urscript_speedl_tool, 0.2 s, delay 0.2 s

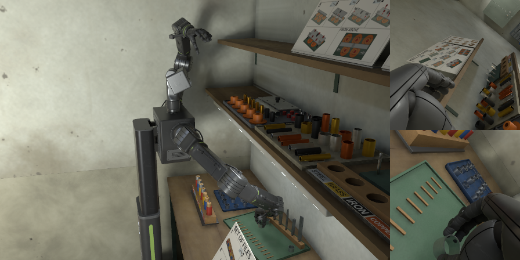R 301 947 1373, 7 99 14, -40 -10 91, 20, tips 12 20 105, 21 52 106, 5 54 105, -8 33 49, -18 33 44. L 28 115 1534, 42 80 -44, -37 59 72, 81, tips 13 10 103, 18 -89 104, 3 -90 105, -11 -90 102, -24 -88 86. Base. Camera 1816, -1 32 95, 100 2 0

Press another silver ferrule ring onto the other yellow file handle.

speedl(in_tool([0.066, 0.215, -0.023, -0.09, 0.07, -0.51]), a=5) # right
rq_move(236) # right
set_thumb([0.000, 0.000, 0.000]) # right
set_index([0.000, 0.000, 0.000]) # right
set_middle([0.000, 0.000, 0.000]) # right
set_ring([0.000, 0.000, 0.000]) # right
set_little([0.000, 0.000, 0.000]) # right
speedl(in_tool([0.000, 0.000, 0.000, 0.00, 0.00, 0.00]), a=5) # left
rq_move(0) # left
set_thumb([0.000, 0.000, 0.000]) # left
set_index([0.000, 0.000, 0.000]) # left
set_middle([0.000, 0.000, 0.000]) # left
set_ring([0.000, 0.000, 0.000]) # left
set_little([0.000, 0.000, 0.000]) # left
set_base([0.000, 0.000, 0.00])
